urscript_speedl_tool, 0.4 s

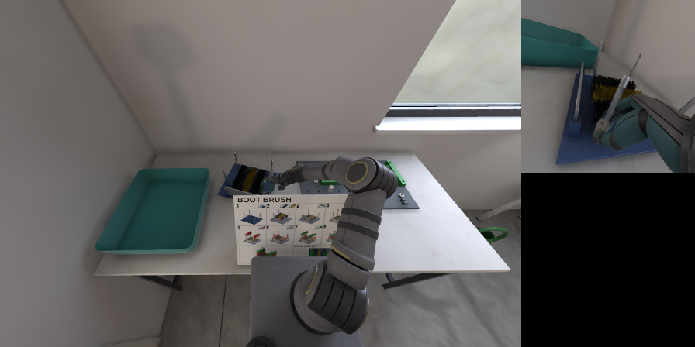R 22 706 477, -33 90 -29, -65 1 76, 13, tips 12 27 105, 20 53 106, 5 52 105. Base. Head 0 50. Camera 750, 0 77 64, 100 0 0

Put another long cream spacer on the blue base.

speedl(in_tool([0.000, 0.000, 0.000, 0.00, 0.00, 0.00]), a=5)
rq_move(190)
set_thumb([0.001, -0.012, 0.000])
set_index([0.000, 0.014, 0.001])
set_middle([0.000, 0.009, 0.001])
set_base([0.000, 0.000, 0.000])
set_head([0.00, 0.00])
